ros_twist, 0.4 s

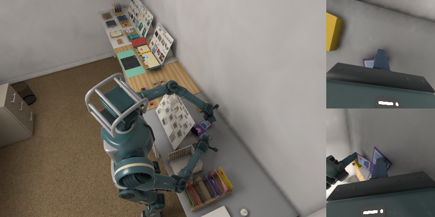R 547 127 16, 42 63 -66, -29 -60 -75, 0. L 628 273 32, 30 11 -95, 22 -97 -5, 0. Base. Camera 169 -608 1297, 7 65 -75, 98 -17 -6

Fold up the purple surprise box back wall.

right_twist: {linear: {x: 0.000, y: 0.000, z: 0.000}, angular: {x: 0.00, y: 0.00, z: 0.00}}
right_gripper: {position: 0.000}
left_twist: {linear: {x: -0.113, y: -0.060, z: 0.095}, angular: {x: 0.02, y: 0.33, z: 0.02}}
left_gripper: {position: 0.000}
cmd_vel: {linear: {x: 0.000, y: 0.000}, angular: {z: 0.000}}
